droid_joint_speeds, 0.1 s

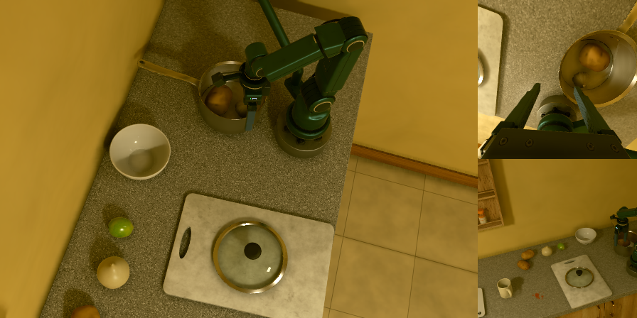R joints 14 -11 129 2 62 -167, 145 -69 128, 0 4 -100, -47 -88 -3, 69. Camera 653 499 1422, -29 -33 -90, -86 51 10

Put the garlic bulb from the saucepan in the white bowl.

[0.93, 0.19, -0.12, -0.03, 0.04, -0.14, 0.14]
